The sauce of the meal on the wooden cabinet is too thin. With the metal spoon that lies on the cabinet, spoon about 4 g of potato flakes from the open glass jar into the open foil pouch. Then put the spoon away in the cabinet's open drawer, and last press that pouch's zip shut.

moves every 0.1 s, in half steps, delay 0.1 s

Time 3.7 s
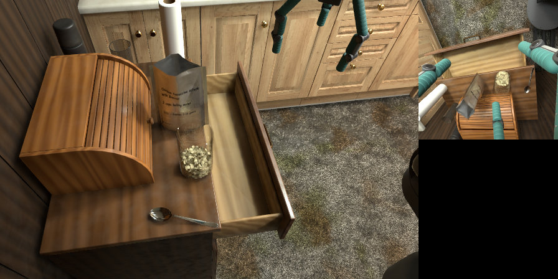C552 R551585374503599516558512420128e573504309

hold
B502500496
B507500485
B513500469
B519500455
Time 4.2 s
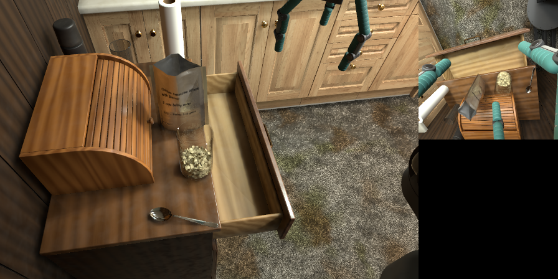C552 R553585375503599516556512418128e573504309

B525501444
B529503436
B530504431
B530505430
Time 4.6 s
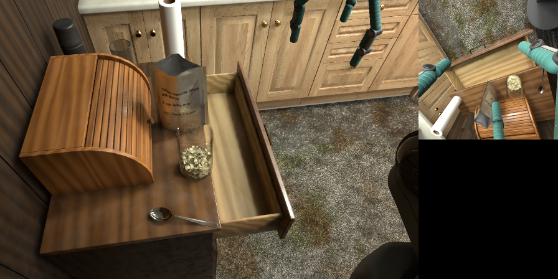C552 R563585380506599515540512409128e571504311

B529507432
B526508437
B522508447
B516507459
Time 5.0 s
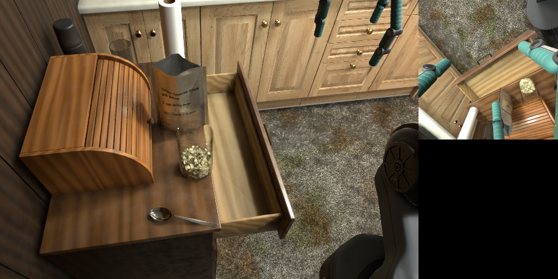C552 R576585381509599514521512403128e570504312

B510505472
B504502487
hold
hold
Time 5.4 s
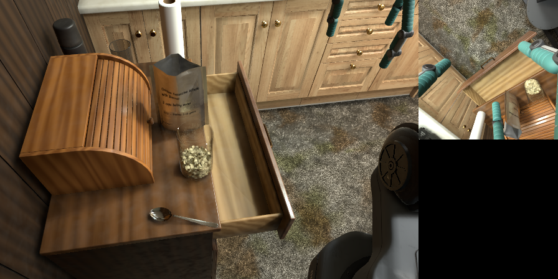C552 R581585379510599513514512402128e570504312

hold
hold
hold
hold
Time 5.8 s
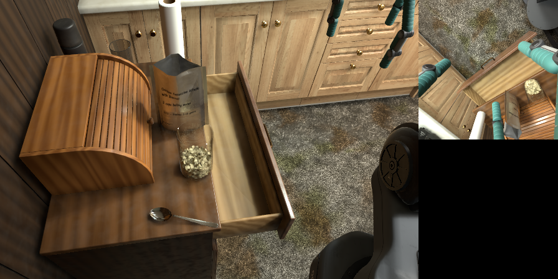C552 R580585379510599513514512402128e570504312

R489508494500498500497
R474520484499494501488
R451534469499488501500
R433548458497484503486
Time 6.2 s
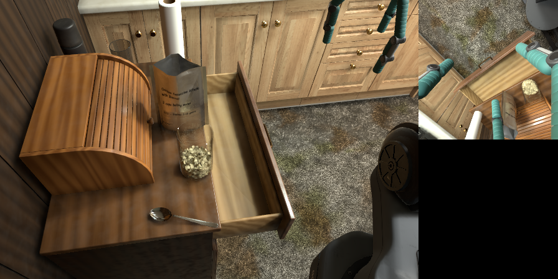C552 R577589377509599513518511402116e569504310

R424554454496482501500
R422558452494480503485
R422562452494480503500
R424562451496482504487
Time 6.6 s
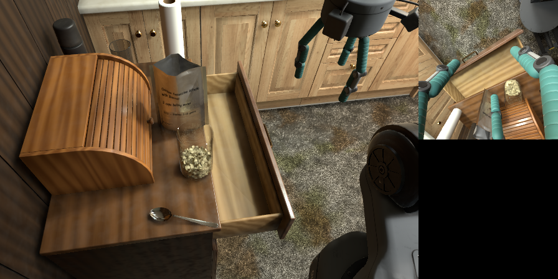C552 R560601367506599511531509405099e564503306

R424562451496482504500
R425564452496480501486
R425566452496480501500
R424566454496482504488
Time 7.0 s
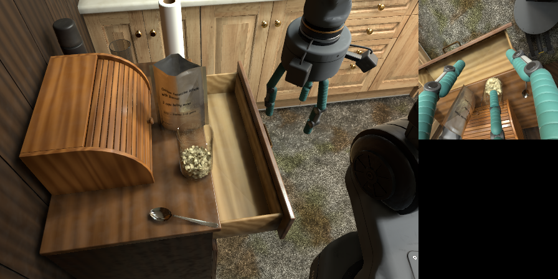C552 R543616356504600509545506411082e557503307

R428566455496482504500
R429568454494482503489e443518548
R431572455496484501500e438526550
R432574457496484501490e426534547
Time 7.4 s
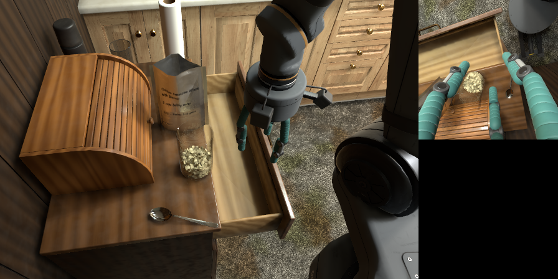C552 R527631346502600506556504417067e545505316

R432576457494482503500e418544541
R432578460496482504492e418556530
R435580460497484503500e422562513
R438582460497486503493e423570503
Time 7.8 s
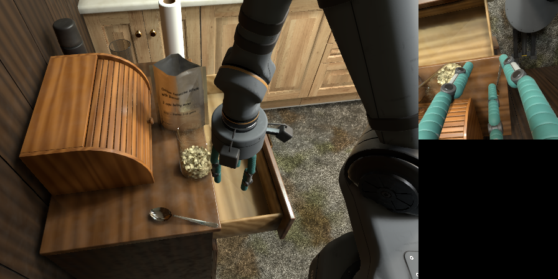C552 R512648337501600503567502425054e526515324

R442582461497486503500e425574499
R447578467496486501500e432568498
R461558476496490501500
R476536487499494501500
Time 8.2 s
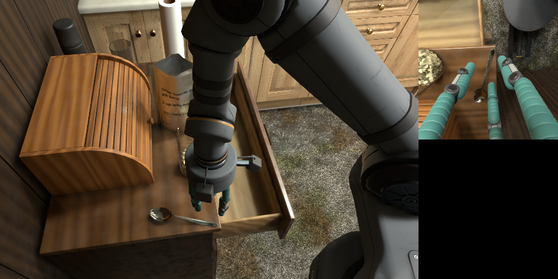C552 R500665329501600500574499433050e510531324

R490516495500498503500
R499506499
hold
hold
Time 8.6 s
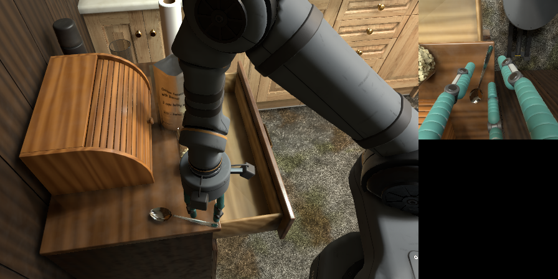C552 R498668328500600500575500434050e506536323

R500510500500498500497
R500524500500498500496
R499544499
R499560499500498500500
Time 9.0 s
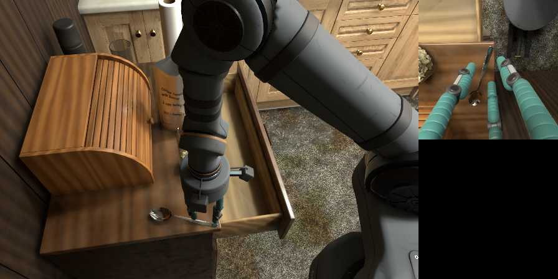C552 R498672328500600500575500434046e506539323

R500562497
R500556497
R500544497
R500532500
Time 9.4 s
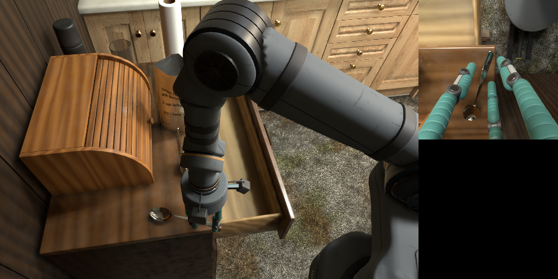C552 R498685327501600500576499435046e505552323

R500522500
R500514500
R500508500
R500508500500498500500
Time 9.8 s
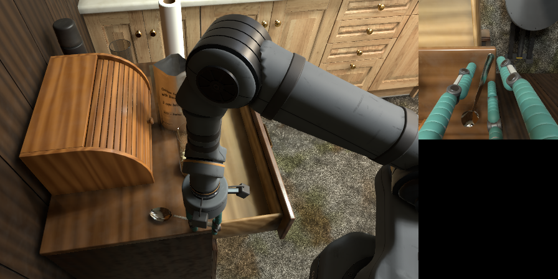C552 R497688327500600500576500435046e506556323

hold
hold
R500506500499500499490
R500504500499500499490
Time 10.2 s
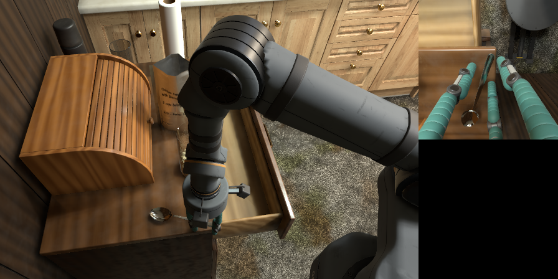C552 R497688327499600500576501435046e506556323

R500504500499500499460
R501504499499500499460
R503504497500498500464
hold
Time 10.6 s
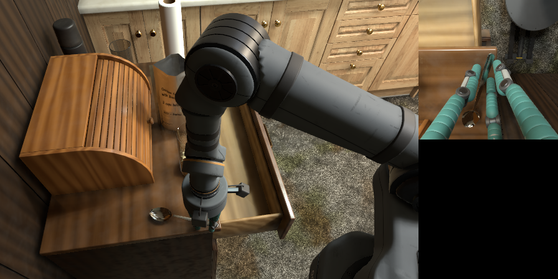C552 R497689327500600500576500435022e505556324

R501502499500500500500
R500502500
hold
hold
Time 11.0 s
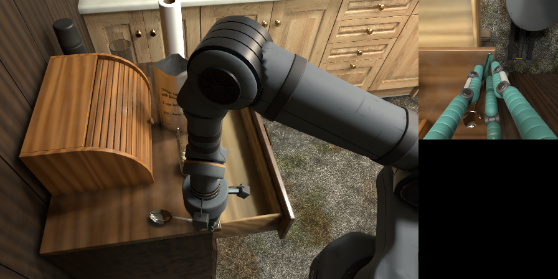C552 R498689327500600500576500436019e506557323

hold
R499494501500502500500
R499482501500504500500
R499462501500508500500
R500448503499510499500
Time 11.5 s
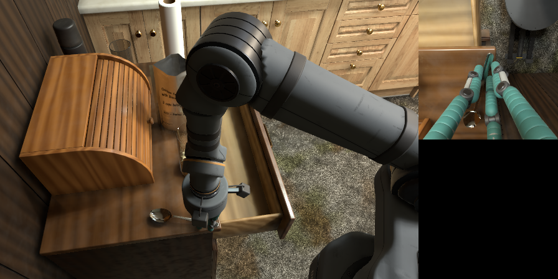C552 R497687327500600500575500434019e506555323

R498436504500516497500
R498426507499520496500
R498418510497524494500
R495416513497530491500e488420508
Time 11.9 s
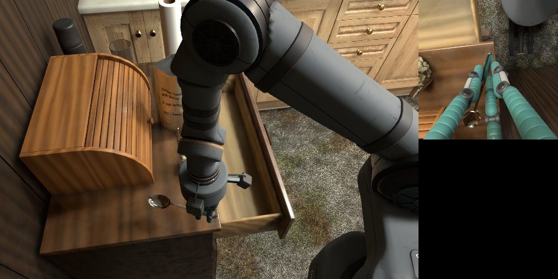C552 R497673328501600500567499426019e504541324

R494414514497534491500
R495416515495536491500
R497422520495536491500
R497428520495536491500
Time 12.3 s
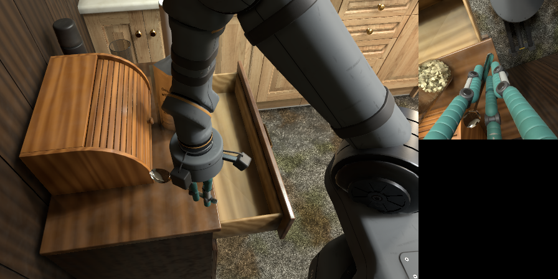C552 R496654331506600496547494412019e507524325

R492434521492538491500
R491438522492538491500
R494442522492536491500
R495444521490536493500
